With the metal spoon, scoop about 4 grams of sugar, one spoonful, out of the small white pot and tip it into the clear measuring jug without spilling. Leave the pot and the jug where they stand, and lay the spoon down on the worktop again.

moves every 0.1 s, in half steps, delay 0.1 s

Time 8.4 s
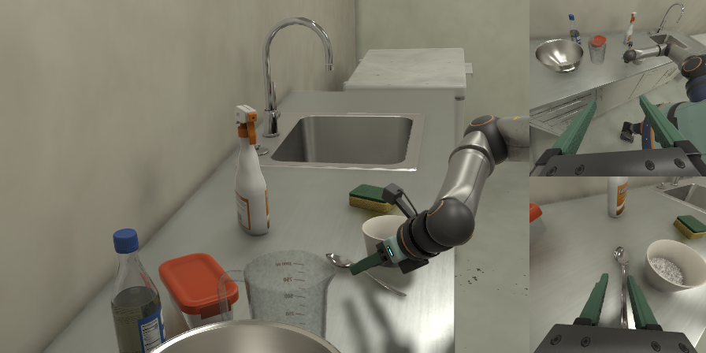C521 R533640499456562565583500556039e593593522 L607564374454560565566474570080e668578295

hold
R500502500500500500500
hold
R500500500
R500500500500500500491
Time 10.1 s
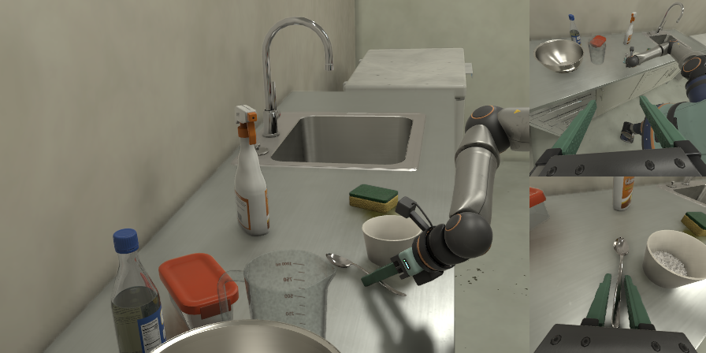C521 R536646499450561561577500563024e594589524 L607564374454560565566474570080e668578295

hold
hold
hold
hold
hold
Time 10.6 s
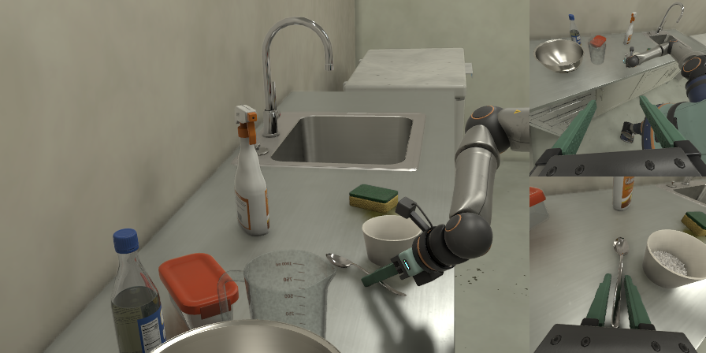C521 R536646499450561561577500563024e594589524 L607564374454560565566474570080e668578295

R500498500500500500487
R500498500500500500476
hold
hold
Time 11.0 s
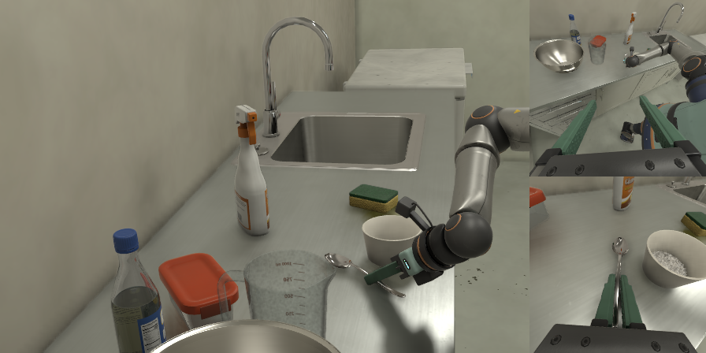C521 R536646499450561561578500563009e594589524 L607564374454560565566474570080e668578295

hold
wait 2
R500484500
R500466504498498502500
R504450518491492507500
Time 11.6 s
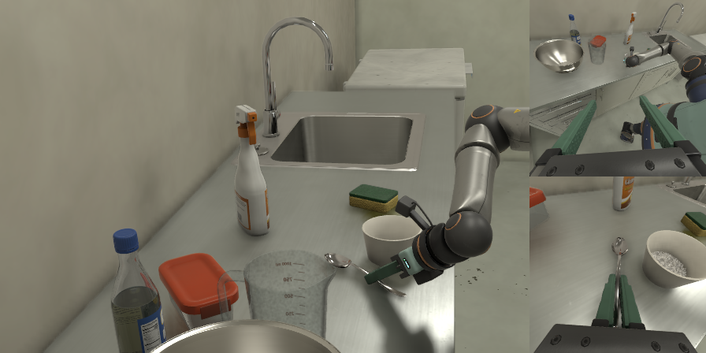C521 R536645498450562561577500563008e594588524 L607564374454560565566474570080e668578295

R509438529484484506500
R517426534485482489500e560318516
R528420536491484469500
R533426531496490456500
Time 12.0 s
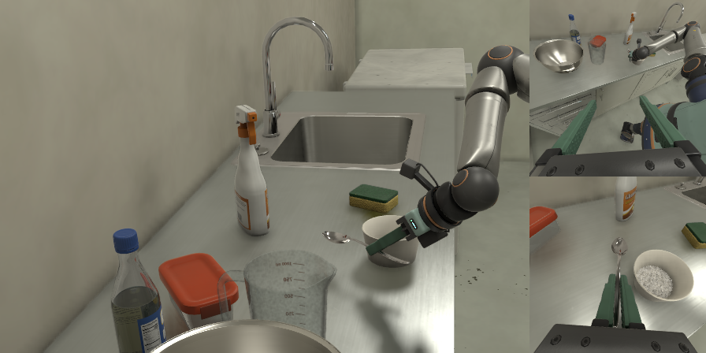C521 R537631504445566550571506570008e602559529 L607564374454560565566474570080e668578295

R534438519501494450500
R533450509505498445500
R534460503505500445500e479496488
R538468496505504445500e464504485
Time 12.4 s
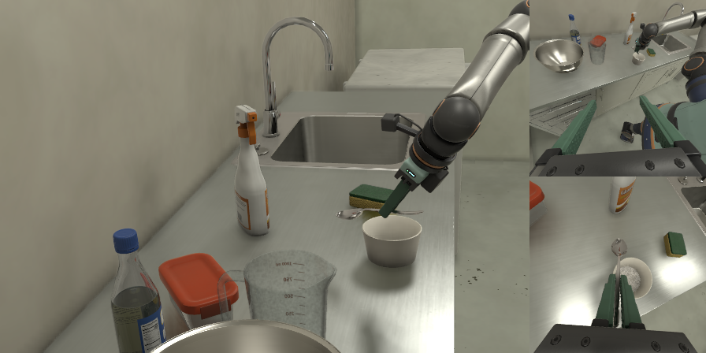C521 R544617508469583547565482574008e610544528 L607564374454560565566474570080e668578295

R540470494505506445500e455496474
R542474494503504445500e460470462
R544476496499502446500e469452453
R546482502495498448500e482452458
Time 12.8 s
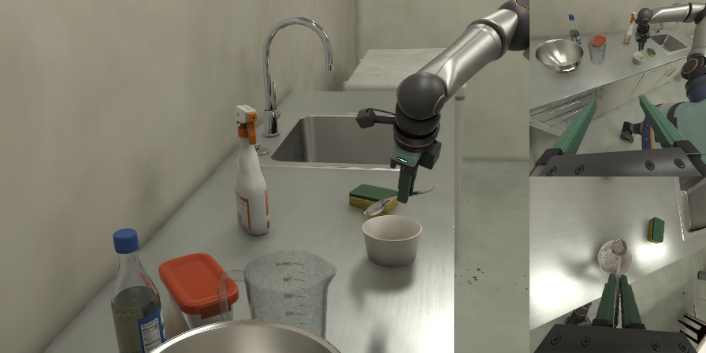C521 R553610507506587549554455571008e602542522 L607564374454560565566474570080e667578295

R549490505491494453500e491462467
R541500510491494465500e498472476
R527506511492494481500e502480484
R513506507497496492500e503490494
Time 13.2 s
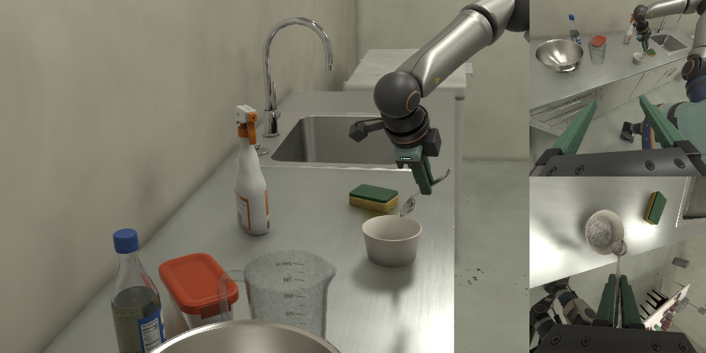C521 R563608508534582546534444576008e600533515 L607564374454560565566474570080e668578295

Re500498498
R500500500500500500500
hold
R498504500
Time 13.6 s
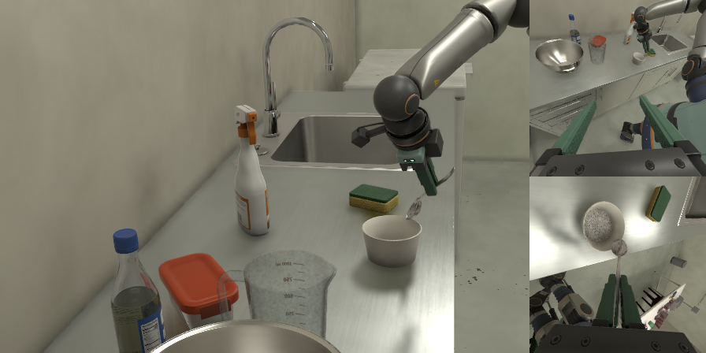C521 R564609509536582545531444577008e600532514 L607564374454560565566474570080e668578295

R490522501
R484540502502498502500
R488556501
R496560500
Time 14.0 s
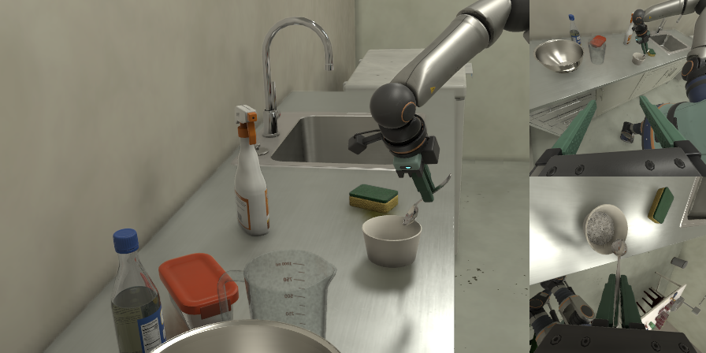C521 R562613509535582546531444577008e597534513 L607564374454560565566474570080e668578295

R500552500500500502500
R500538498
R496520498
R492508497502500502500
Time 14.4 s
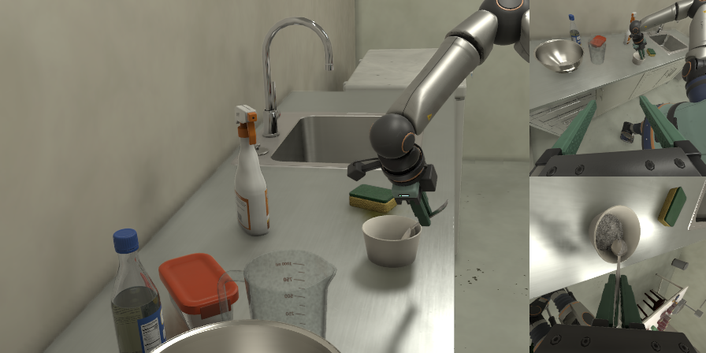C521 R562624509534582546531444577008e593539514 L607564374454560565566474570080e668578295

R479504494504500504500
R467506491508500503500
R457508490511500505500
R457510488511502507500
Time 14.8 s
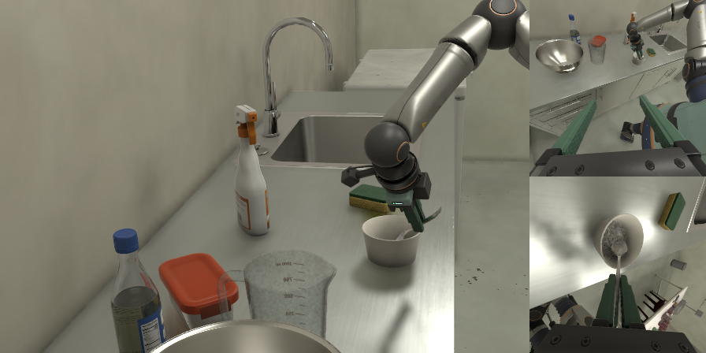C521 R557626508533580549532441574008e589540510 L607564374454560565566474570080e668578295

R463508490509502507500
R471506493505502508500
R479500494495508511500
R489496495486518517500
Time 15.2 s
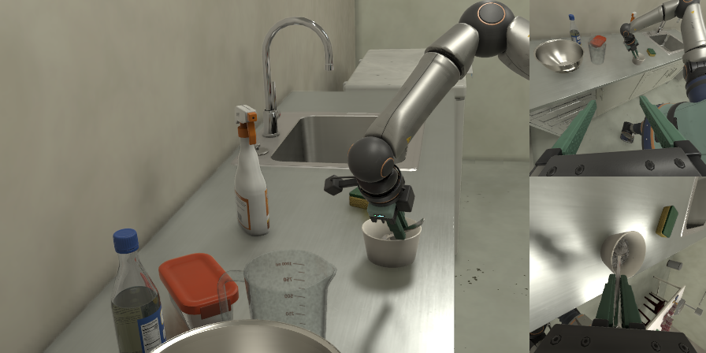C521 R549628505530578554536438570008e582541503 L607564374454560565566474570080e668578295

R496498498483526528500
R500502502487530533500
R502504500495526531500
R502504496505520526500
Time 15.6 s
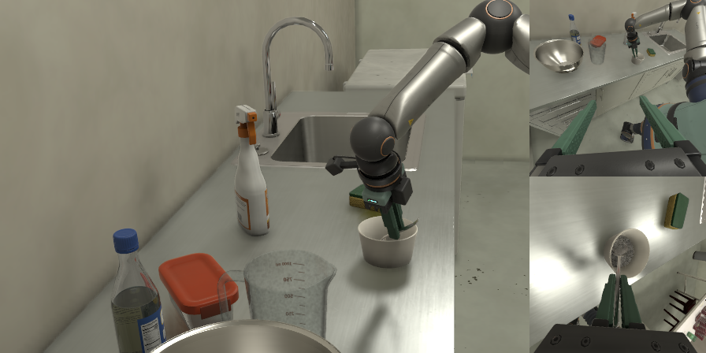C521 R548627505523589540558454567008e590541512 L607564374454560565566474570080e668578295

R501502492514514525500
R503500488523510526500
R505506491533508527500
R508510495535508531500
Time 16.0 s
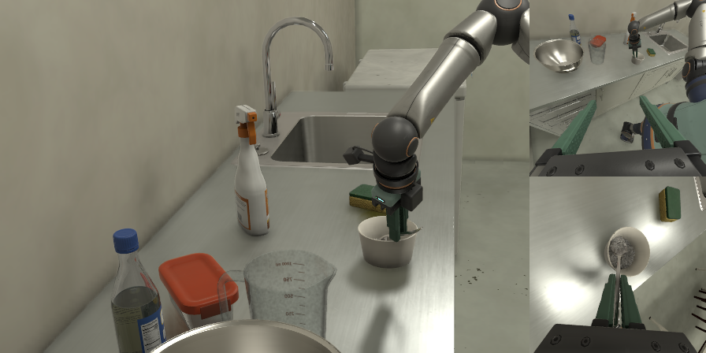C521 R548628503510588547574462556008e592537511 L607564374454560565566474570080e667578295

R510504495526508536500
R513494493516510541500
R520488494516510543500e498486482
R520488496520506542500e487508491
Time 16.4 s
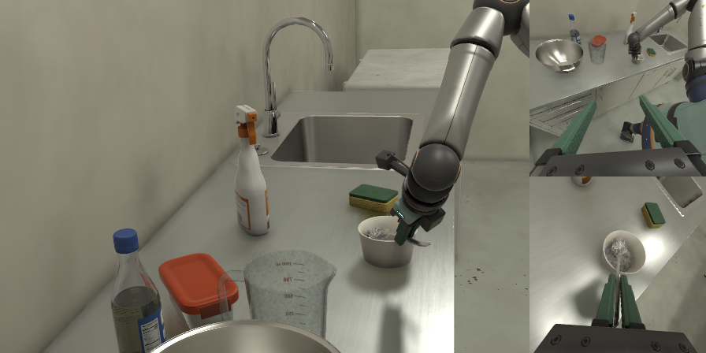C521 R550629502491577563586473544008e588532503 L607564374454560565566474570080e667578295

R516490498522504538500e478528500
R512492499519502534500e473528493
R510494501517502527500e472520479
R506496499514500519500e474520482
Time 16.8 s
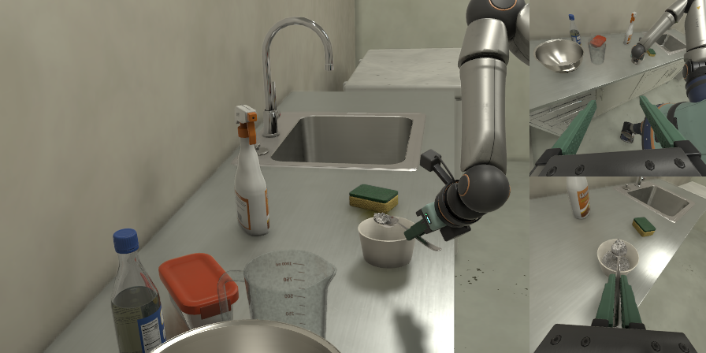C521 R554627501473562574592493539008e585536501 L607564374454560565566474570080e668578295

R504498500509500509500
R502500502
hold
hold
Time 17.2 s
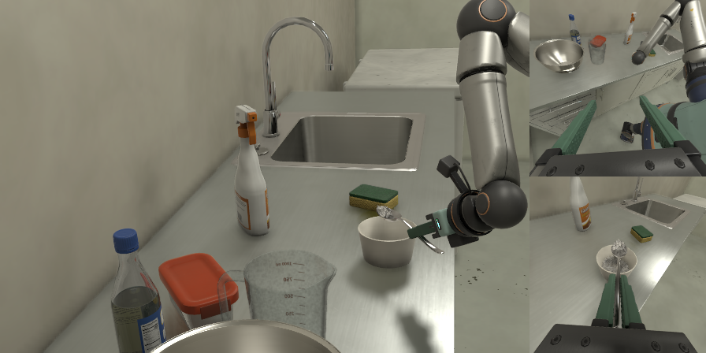C521 R555626501468554578592498539008e581538499 L607564374454560565566474570080e668578295

hold
R500498500
R498488496500498500500
R497476492502496502500
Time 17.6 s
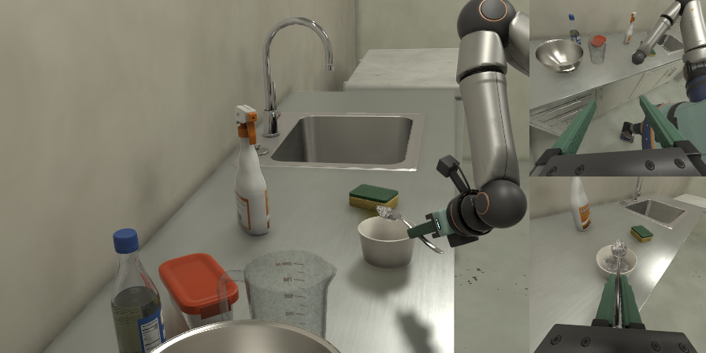C521 R555626501469554578592498539008e581538499 L607564374454560565566474570080e668578295

R494460482502490502500
R489448471502484500500
R480442456502478500500
R474442442504472500500e516484502
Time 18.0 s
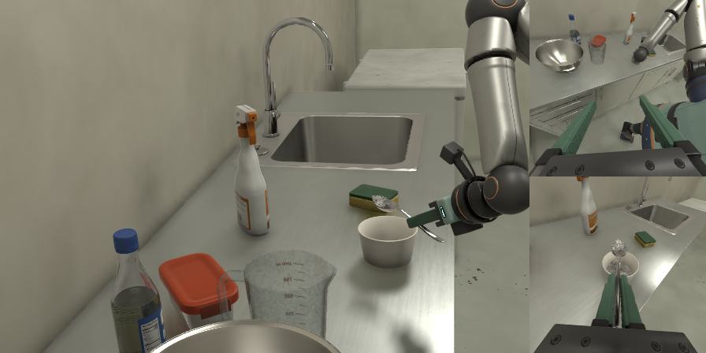C521 R554618497463553576589498545008e585533499 L607564374454560565566474570080e668578295

R467448433502468500500e510492501
R465460431502466500500
R463470431500464500500e503488488
R463478429500462498500e496506504
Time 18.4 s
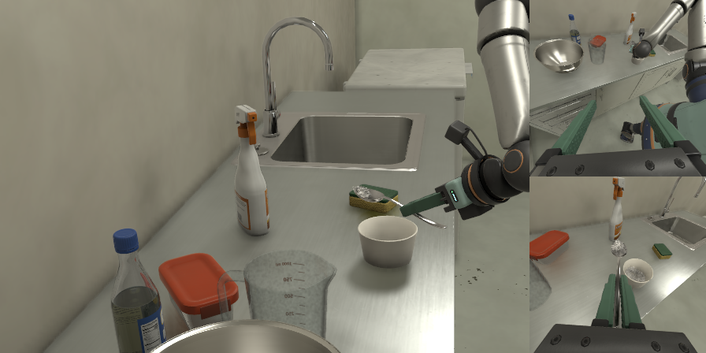C521 R547607484446552567577497564008e587529497 L607564374454560565566474570080e667578295

R461484433498464498500e495510507
R459490434498464496500
R457494432499464494500
R455496430499464494500e492512503
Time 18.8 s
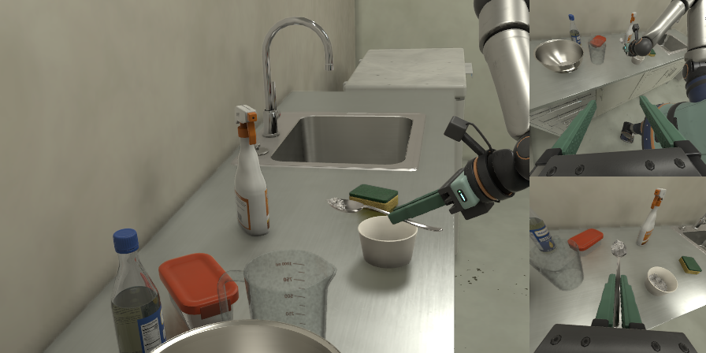C521 R539603469431554549556496583008e587530497 L607564374454560565566474570080e668578295

R451498426497464494500e485524508
R449502429495466494500
R451504434497472494500
R460504442499480494500
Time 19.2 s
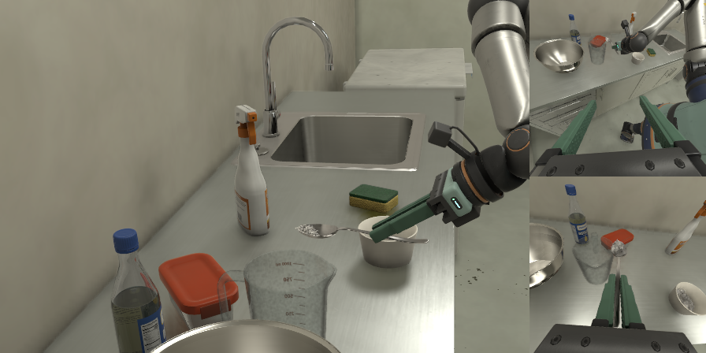C521 R528603453424558529533495594008e584533497 L607564374454560565566474570080e668578295

R472504457500486496500
R481502472498490498500e489512495
R491500487e492512503
hold
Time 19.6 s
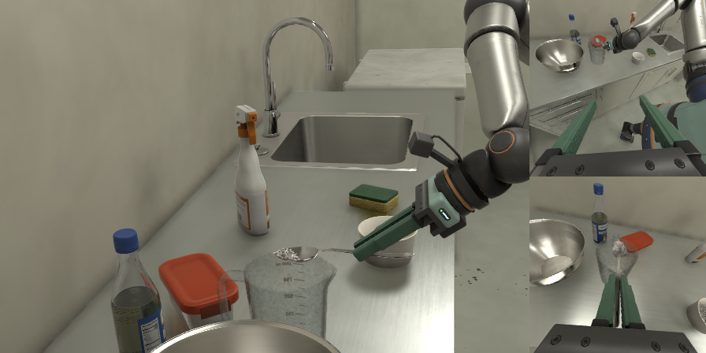C521 R522604443423561520521494598008e581533493 L607564374454560565566474570080e668578295

R500500500
hold
hold
R500496500488502497500
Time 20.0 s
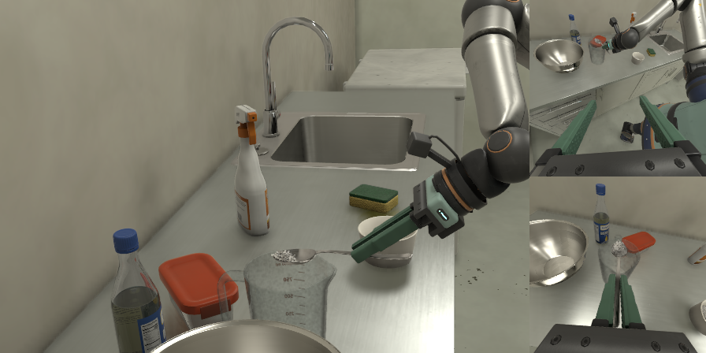C521 R521604443423561519521495598008e581534493 L607564374454560565566474570080e668578295

R498494500475504492500
R496492502461506490500
R494492501450508487500
R492494499445510487500
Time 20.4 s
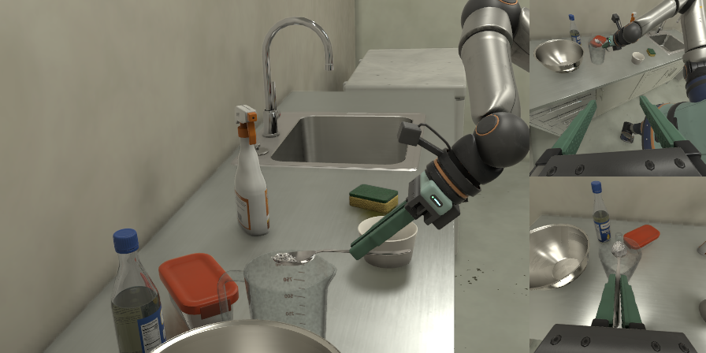C521 R521603443427567511523510597008e583538501 L607564374454560565566474570080e668578295

R492498499445514487500
R492500499445516487500
R492498499447518489500
R492496499447522491500
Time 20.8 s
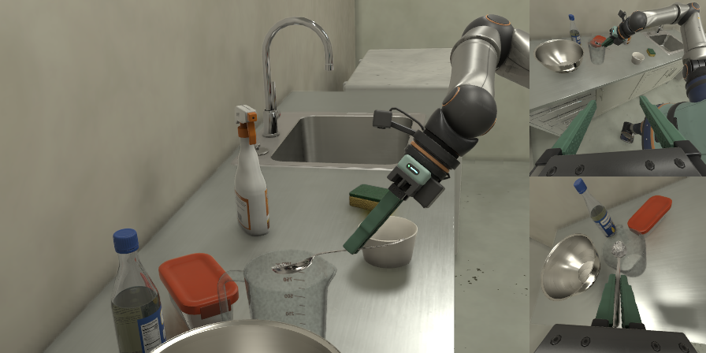C521 R519602443434574487535546582008e588550516 L607564374454560565566474570080e668578295

R492494499447524493500
R494494501449524495500
R496492500449526497500
R498492500450528499500
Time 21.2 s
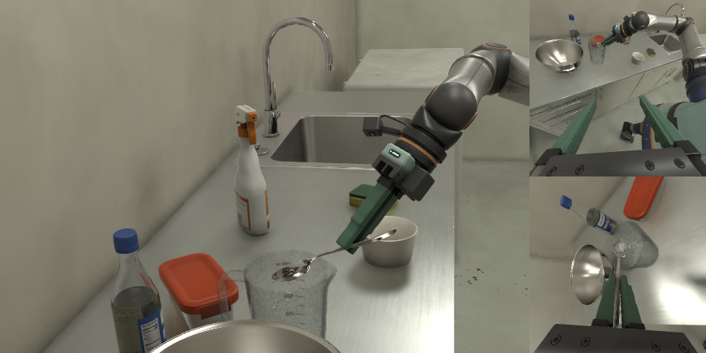C521 R517601443434569470550570551008e592563523 L607564374454560565566474570080e668578295

R498494500452528503500
R498498500460524504500
R500500500470518503500
R500500500484508502500
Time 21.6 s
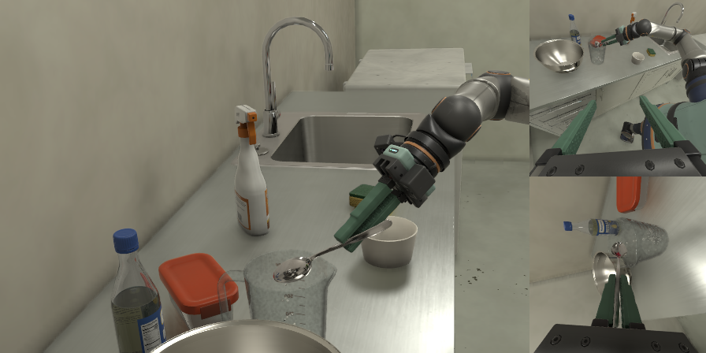C521 R517600443427556462556582513008e597575528 L607564374454560565566474570080e668578295

hold
hold
hold
hold
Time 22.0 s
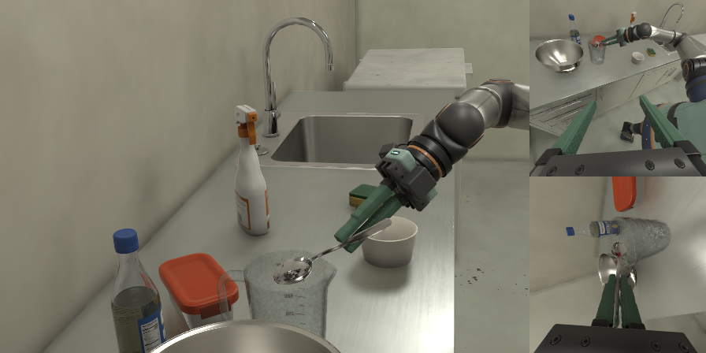C521 R517600443425553460556583505008e598578528 L607564374454560565566474570080e668578295

R500498500
R500484504502500500500
R501468510504500500500
R499456532514496499500
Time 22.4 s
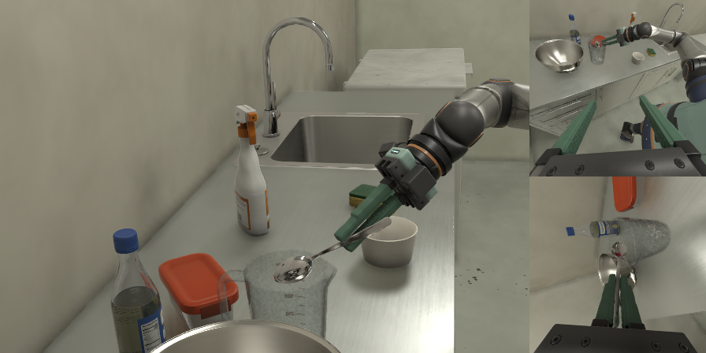C521 R517599444425553461556583505008e598578528 L607564374454560565566474570080e668578295

R497452557524492496500
R498464585537488492500
R500484602547488489500
R502504604556490493500
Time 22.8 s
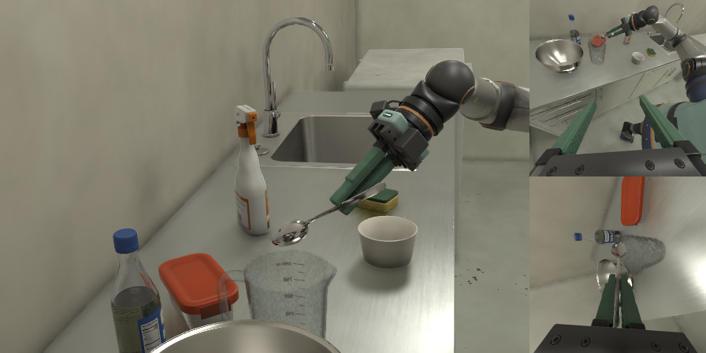C521 R517590455429562467558579522008e599580529 L607564374454560565566474570080e668578295

R503522594558492498500
R503534588560494500500
R500542580558498498500
R499550576558500498500
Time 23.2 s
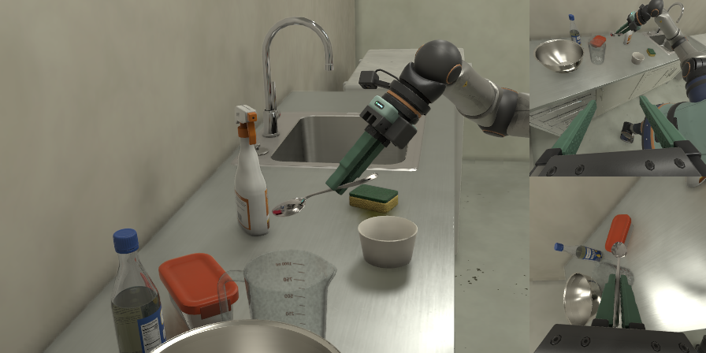C521 R518593476433573490558560555008e600583529 L607564374454560565566474570080e668578295

R499556572558502496500
R499562570558506494500
R496568567558510494500
R494582565556512493500
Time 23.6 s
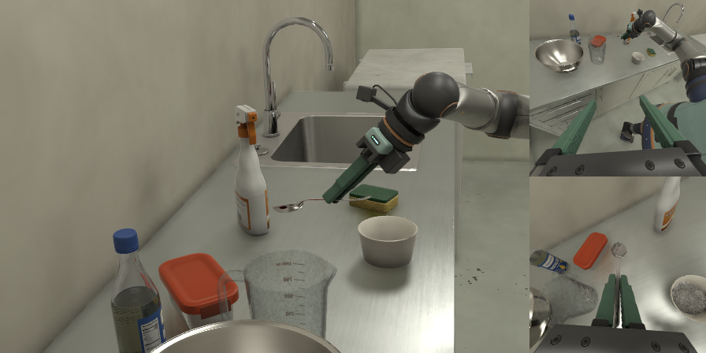C521 R517605492436573524560529574008e601584529 L607564374454560565566474570080e668578295

R494592563552514493500
R495594551538514496500
R496588537524512502500e453450468
R498578522514510503500e454460464
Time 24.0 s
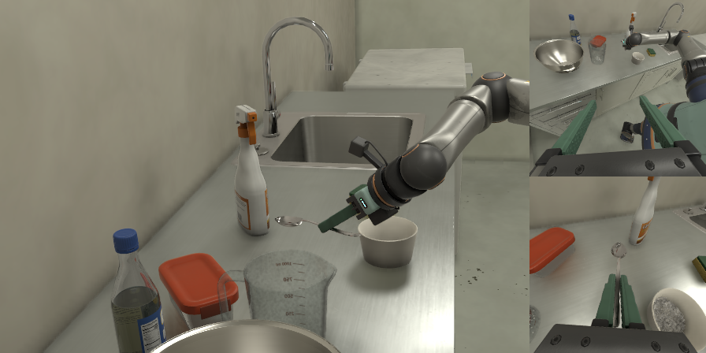C521 R516625506443560555568498573008e595573526 L607564374454560565566474570080e668578295

R499568512506506503500e451462454
R499552508e460466458
R500538504500502500500e473478470
R502520502e484490481
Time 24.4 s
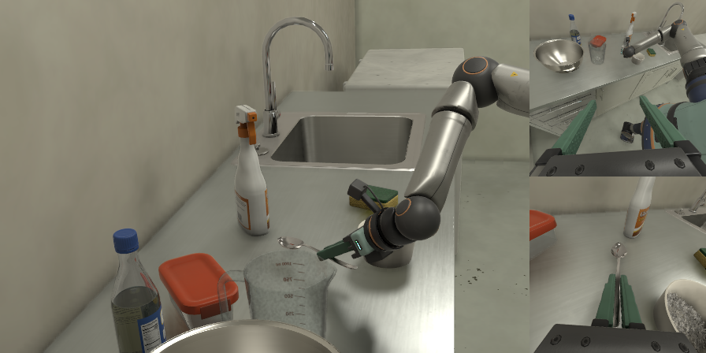C521 R515639509444554562572495569008e585565518 L607564374454560565566474570080e668578295

R502506500
hold
hold
R500500500
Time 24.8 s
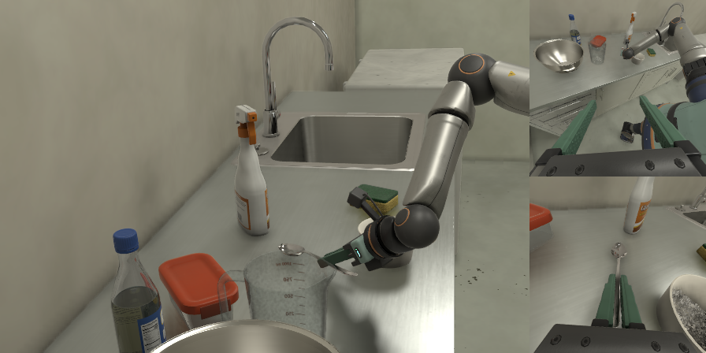C521 R516642509444555563572494569008e583564515 L607564374454560565566474570080e668578295

R500504500
R500510500
R500512500
R500510500e491494489
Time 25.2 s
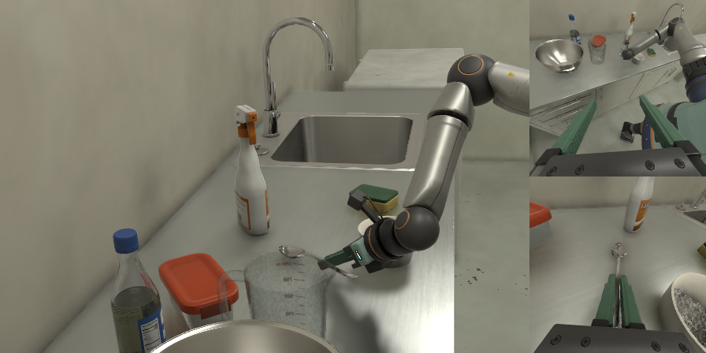C521 R516643509445555563572494569008e582564515 L607564374454560565566474570080e668578295

R500510500e491494489
R500512500e491496489
R500514500e493496491
R500512500e493498491
